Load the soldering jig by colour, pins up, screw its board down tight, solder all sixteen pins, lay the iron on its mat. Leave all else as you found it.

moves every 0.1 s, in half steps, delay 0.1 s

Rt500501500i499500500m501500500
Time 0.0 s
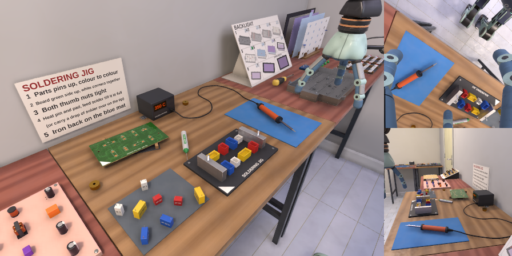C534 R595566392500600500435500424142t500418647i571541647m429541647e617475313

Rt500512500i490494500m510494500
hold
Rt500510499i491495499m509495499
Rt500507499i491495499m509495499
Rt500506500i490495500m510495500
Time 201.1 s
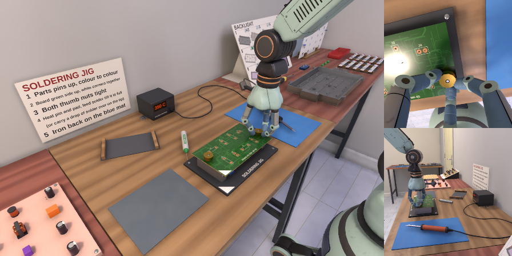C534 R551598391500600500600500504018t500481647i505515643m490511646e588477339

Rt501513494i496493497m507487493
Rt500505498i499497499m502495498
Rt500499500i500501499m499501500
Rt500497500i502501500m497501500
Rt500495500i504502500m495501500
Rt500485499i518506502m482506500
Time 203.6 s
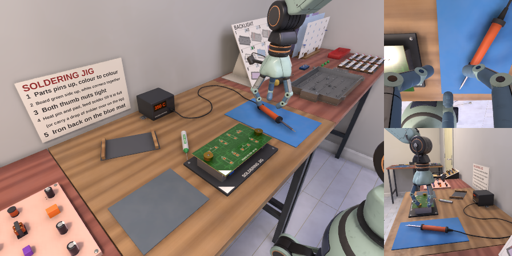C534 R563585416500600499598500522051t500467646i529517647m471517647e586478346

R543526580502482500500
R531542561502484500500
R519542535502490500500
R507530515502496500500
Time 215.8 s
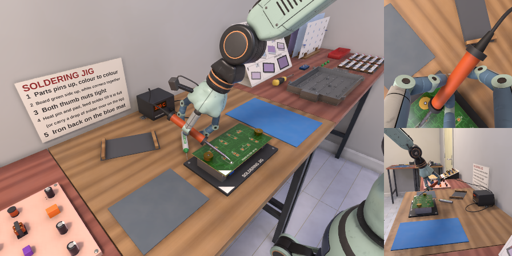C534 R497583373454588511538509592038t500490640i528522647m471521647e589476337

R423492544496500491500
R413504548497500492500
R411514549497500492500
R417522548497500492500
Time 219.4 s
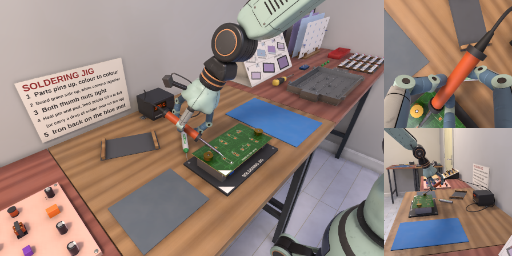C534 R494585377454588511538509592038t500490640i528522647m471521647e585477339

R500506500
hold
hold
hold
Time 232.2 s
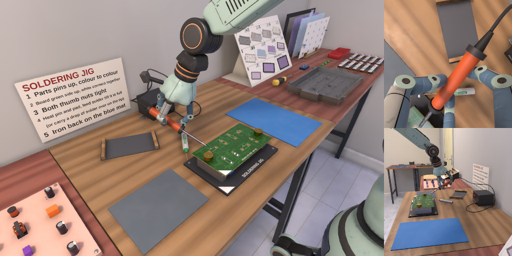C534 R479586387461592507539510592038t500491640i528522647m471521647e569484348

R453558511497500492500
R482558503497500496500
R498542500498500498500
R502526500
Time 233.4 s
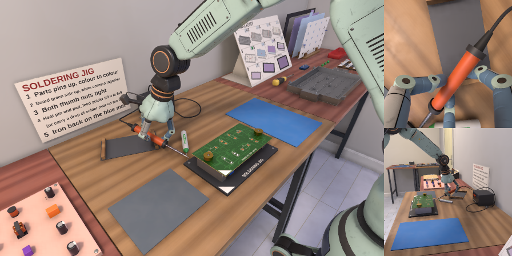C534 R468601389468595504540510591038t500491640i528522647m471521647e553495355

hold
hold
hold
R500484500
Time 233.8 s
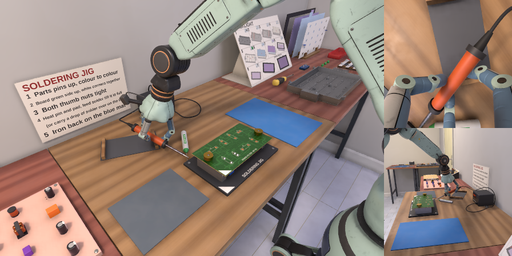C534 R468601389468595504540510591038t500491640i528522647m471521647e553495355

R504466499502500502500
R514440498503500506500
R530424495503500508500
R560440493504500509500
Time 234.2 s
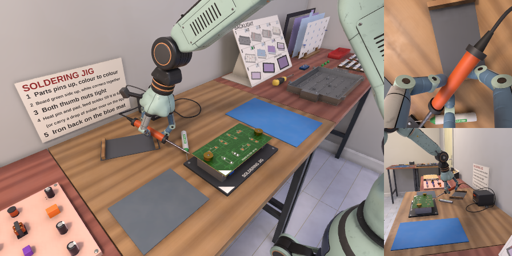C534 R469594389466594505540509591038t500491640i528522647m471521647e557491353

R586468493504500509500
R600484492503500508500
R603490494505500507500
R599492494505500507500
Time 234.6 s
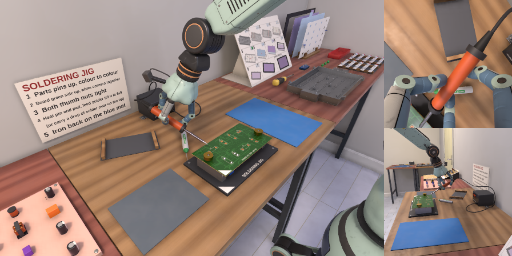C534 R486585388459591508539510592038t500491640i528522647m471521647e574482346

R590494494503500506500
R568502496503500504500
R544508496503500504500
R522512498
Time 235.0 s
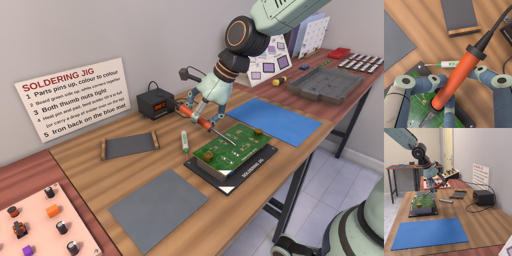C534 R503584386455589510538509592038t500491640i528522647m471521647e588477338

R508510501
R502508502
R500506500
R500504500
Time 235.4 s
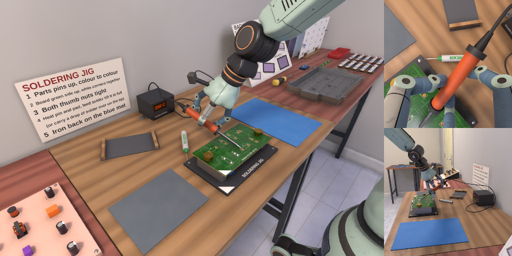C534 R507586386454588511538509592038t500491640i528522647m471521647e589476337

hold
hold
hold
hold
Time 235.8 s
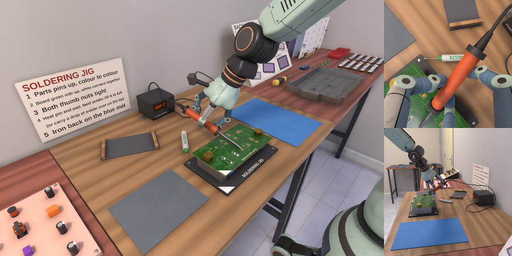C534 R507587386454588511538509592038t500491640i528522647m471521647e588476338

hold
hold
hold
hold
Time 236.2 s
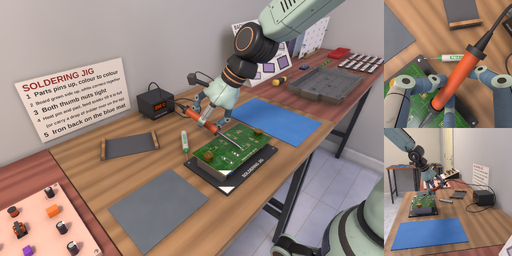C534 R507587386454588511538509592038t500491640i528522647m471521647e588476338

hold
hold
hold
hold
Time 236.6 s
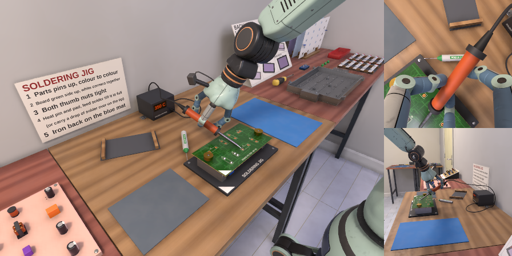C534 R507587386454588511538509592038t500491640i528522647m471521647e588476338

hold
hold
R494488499
R484480501498500498500
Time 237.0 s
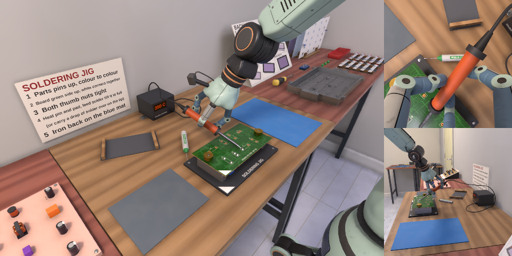C534 R507587386454588511538509592038t500491640i528522647m471521647e588476338

R454484504497500496500
R422496508497500494500
R402506508497500492500
R397508506497500492500
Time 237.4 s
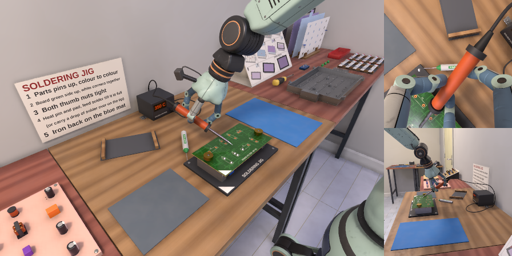C534 R498584387456590509539509592038t500491640i528522647m471521647e583478341

R397510506497500492500
R402514508495500493500
R418534507495500493500
R440554505497500492500
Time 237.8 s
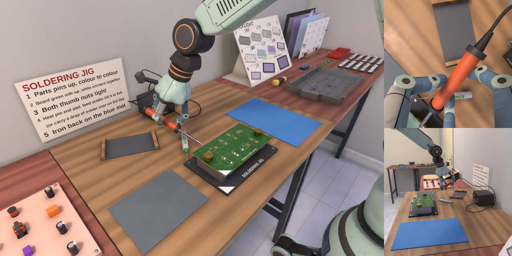C534 R476587389463593506539509591038t500491640i528522647m471521647e566486350

R468558502497500494500
R490550502
R500534502500500500500
R502520500
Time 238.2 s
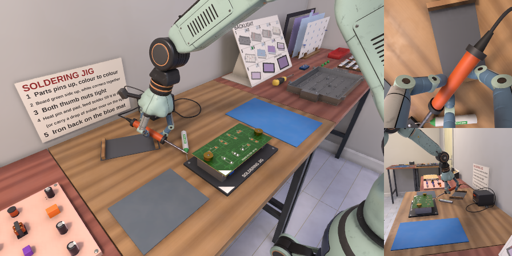C534 R468598389467594504540510591038t500491640i528522647m471521647e554494354

R500512500
R500506500500500500500
hold
hold
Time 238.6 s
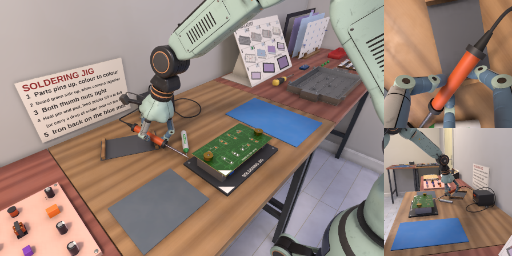C534 R468601389468595504540510591038t500491640i528522647m471521647e553495355

R500500500
hold
hold
hold
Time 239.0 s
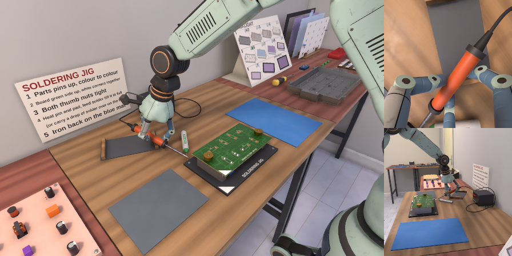C534 R468601389468595504540510591038t500491640i528522647m471521647e553495355

hold
hold
hold
R500484500
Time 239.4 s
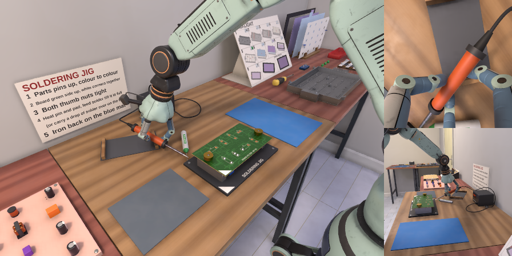C534 R468601389468595504540510591038t500491640i528522647m471521647e553495355

R504464499500500502500
R518436499503500506500
R538424497503500508500
R569442500504500509500
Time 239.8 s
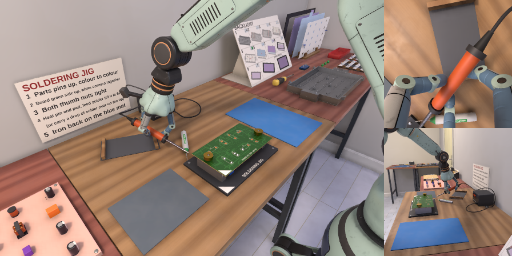C534 R469594389466594505540510591038t500491640i528522647m471521647e557491353

R594472503504500509500
R607488505503500508500
R609490505505500507500
R605490505505500507500
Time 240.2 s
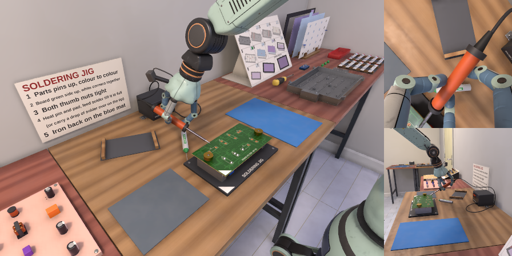C534 R484586390460591507539510591038t500491640i528522647m471521647e574481346

R598492505503500506500
R578500504503500504500
R555508502503500504500
R531512501
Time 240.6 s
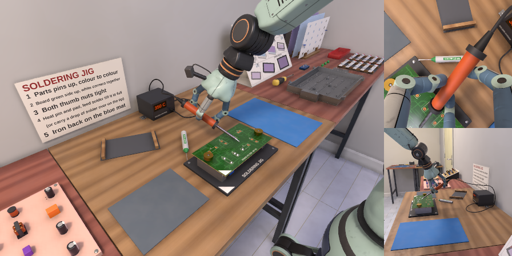C534 R508584391454588510539509592038t500491640i528522647m471521647e588476338

R513512502
R504510501
R500508500
R500504500
